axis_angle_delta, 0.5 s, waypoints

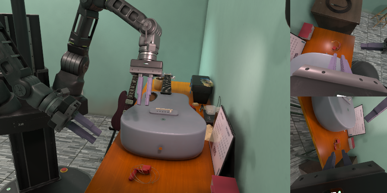R 517 94 882, 58 59 -56, 39 39 83, 25. L 540 266 976, 33 -31 -89, -70 -71 -1, 16. Camera 1132 -164 1265, -75 56 -34, 58 81 4

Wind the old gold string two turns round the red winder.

done
